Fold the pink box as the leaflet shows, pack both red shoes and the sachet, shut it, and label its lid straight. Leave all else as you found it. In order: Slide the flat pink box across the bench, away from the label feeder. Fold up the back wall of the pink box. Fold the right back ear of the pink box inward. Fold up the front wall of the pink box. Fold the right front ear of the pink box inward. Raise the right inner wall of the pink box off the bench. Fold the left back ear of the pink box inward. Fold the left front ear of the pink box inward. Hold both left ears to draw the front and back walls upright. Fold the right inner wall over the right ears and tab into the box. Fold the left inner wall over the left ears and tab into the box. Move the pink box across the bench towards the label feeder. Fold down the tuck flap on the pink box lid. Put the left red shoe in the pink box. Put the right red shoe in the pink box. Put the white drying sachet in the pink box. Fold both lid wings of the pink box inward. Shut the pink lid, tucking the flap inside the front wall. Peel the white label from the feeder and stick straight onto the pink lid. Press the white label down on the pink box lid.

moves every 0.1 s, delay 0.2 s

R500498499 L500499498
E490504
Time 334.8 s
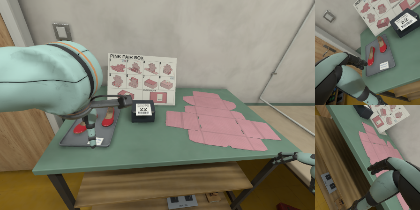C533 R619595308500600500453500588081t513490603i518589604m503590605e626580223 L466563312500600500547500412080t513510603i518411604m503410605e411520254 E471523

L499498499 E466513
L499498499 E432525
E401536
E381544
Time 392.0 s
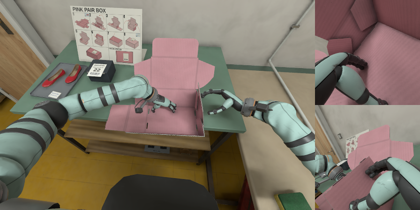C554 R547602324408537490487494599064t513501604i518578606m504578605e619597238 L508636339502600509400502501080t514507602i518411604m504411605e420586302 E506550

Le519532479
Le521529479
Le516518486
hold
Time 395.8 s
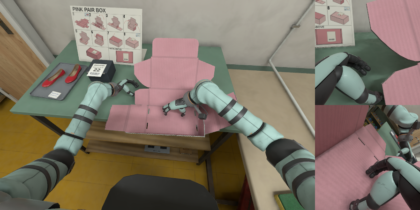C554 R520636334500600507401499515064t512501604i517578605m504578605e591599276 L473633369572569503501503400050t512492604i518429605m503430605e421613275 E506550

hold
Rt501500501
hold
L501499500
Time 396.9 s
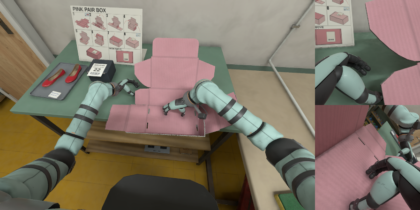C554 R520636334501600507401500515062t512501605i517578605m504574605e592599276 L474633370572569503501503400050t512492604i518429605m503430605e422613275 E506550

Rt501503500i501496500m500503500 L505496471487505496500
Rt500501500i501497500 L506495472482506493500
Rt500500501 L510495476479506490500
Ri500498500m500502500 L514496482479504486500
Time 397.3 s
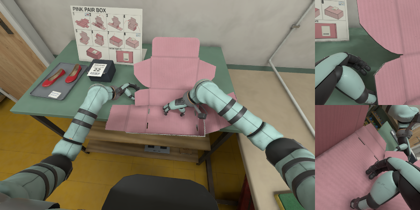C554 R520636334501600507401500515059t512504604i517578605m504574605e592599276 L477632359574567493497493400049t512492604i518429605m503430605e420615271 E506550

Rt500499500 L516497489481501482500
Ri500499501 L519498495482497482500e514503503
L523497501480495486500t502502500
Ri501500501 L526495506480495492500
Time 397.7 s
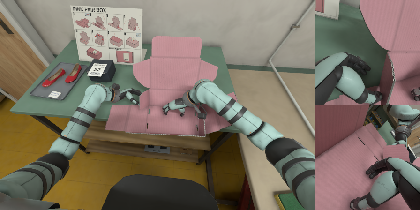C554 R520635334502600507401500515060t512504605i517577605m504576605e592598276 L483630350585544471487465407048t512491604i518429605m503430605e419614272 E506550

L527493511483496498500
R502507499t501498500 L521494511489498501500t502501501
L510497505
Rt500498500m500501500 Lt502500501
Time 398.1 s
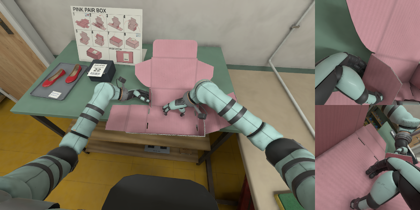C554 R520636334501600507401500515060t512504604i517577605m504576605e592599276 L493628353592523468487442420050t512493604i518429605m503430605e425612278 E506550

hold
hold
L503499500500499501500t500503499i500507500m500505500
L505499501i500512500m500511500
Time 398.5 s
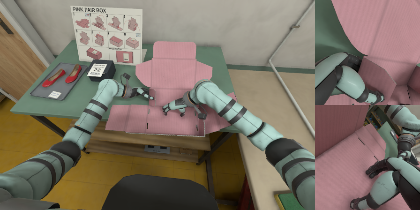C554 R520636334501600507401499515061t512504604i517577605m504577605e592599276 L496628354592523467487439422051t513493605i518429605m503430605e426611280 E506550

L506499501500499501500i500512500m500512500
L506499500500498501500t500501500i500498500m500512500
L506498499m500512500
L505498500500499501500t501490500i499504499m500499499
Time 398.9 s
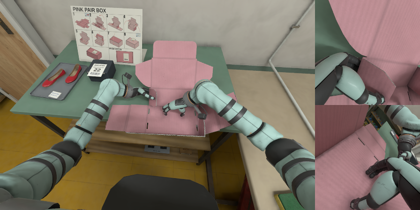C554 R520636334501600507401499515061t512504604i517577605m504577605e592599276 L497628354592524469489438422045t512497604i518438605m504439605e427611281 E506550

L504499500t502481499i499512498m500499498
L502500501t502476498i499515498m500500498
Lt501484498m500504498
L500500501t500487498i500514497m500508499
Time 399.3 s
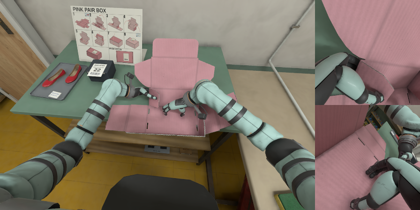C554 R520636334501600507401499515061t512504604i517577605m504577605e592599276 L499628354592525470491438422036t513490604i517441604m503442605e428611281 E506550

L500501501t500491498i500514496m500509499
L500500501t500492498i500513497m500508500
Li500508498
Lt500494498
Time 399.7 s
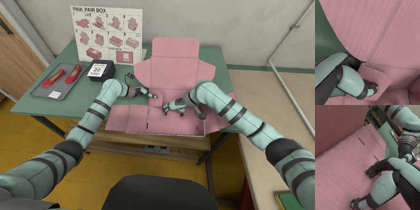C554 R520636334501600507401499515061t512504604i517577605m504577605e592599276 L499628355592525470491438422010t513474603i517452603m503450603e428611281 E506550

Lt500499500i500502499
Lt500495500i499506499m500505500
Lt500495499m500505499
Lt500493498i500507498m500505499
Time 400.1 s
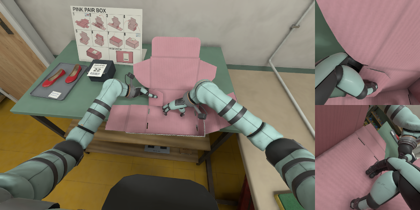C554 R520636334501600507401499515061t512504604i517577605m504577605e592599276 L499628355592525470491438422006t513473603i518455603m503454604e428611281 E506550

Lt500492498i500507498m501505498
L500499499t500496499i500503499m500502499
L500497497500501499500t501500500i500499500m500499500
L499496496t500501500i500498500m500498500
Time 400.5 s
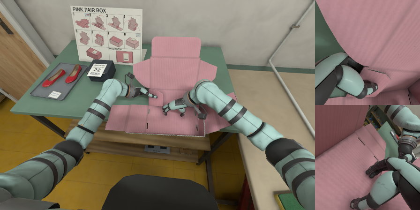C554 R520636334501600507401499515061t512504604i517577605m504577605e592599276 L499628355592525470491438422004t513474603i518457604m503456604e428611281 E506550

L499496496500501499500t500502500i500498500m500498500
L500495496t500502500i500498500m500498500
L499495496500501499500t501503500i499497500m500498500
L483496500500503498500t501509500i500486500m500488499
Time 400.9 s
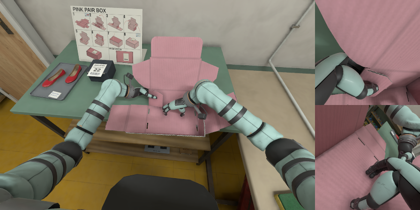C554 R520636334501600507401499515061t512504604i517577605m504577605e592599276 L499627354592524469489439422011t512476604i518454604m503451605e427612280 E506550

L459498505500504497500t501517500i500478499m500482498
L450500493506501498500t501520500i500479500m500480499e476504482
L455501472516496500500t500511500i500488500m500488500e476519451
L463501455523492501500t500501500i500496501m500496501e482525428
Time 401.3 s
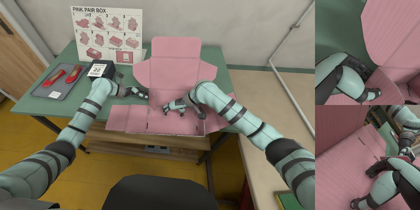C554 R520636334501600507401499515061t513504604i517577605m504577605e592599276 L484626352592522467485442420045t513492604i518434604m503433604e420611277 E506550

L469501447526491501500e493523416
L473502444527492501500t500497500e505518412
L473502443528492501500e516510411
L476503443525492500500e523501415
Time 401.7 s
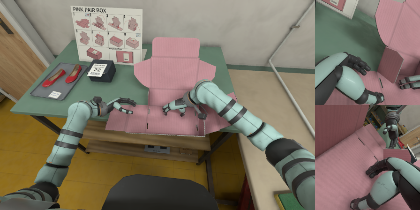C554 R521636334500600507401499515061t512504604i517577605m504577605e592599276 L471627335594531486496471404052t513494604i518429605m503429605e415619252 E506550

L480505443521493500500e518490422
L490507442514496500500e510481431
L501509442e502475440
L516507457501500499500e500479458
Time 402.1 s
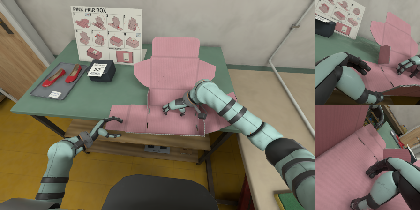C554 R520636334501600507401499515061t512504604i517577605m504577605e592599277 L460629310594534509507506400050t513493604i518430605m503429605e422620215 E506550

L531503480e503491482
L529500495e505499496
L513499500
hold
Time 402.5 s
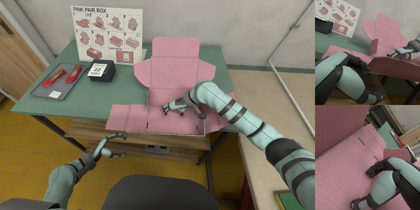C554 R520636334501600508401499515061t512504604i516577605m504577605e592599277 L469632296594533510508509401050t513493604i518430605m503429605e424612197 E506550

hold
hold
L502499502
L508499511e498506510
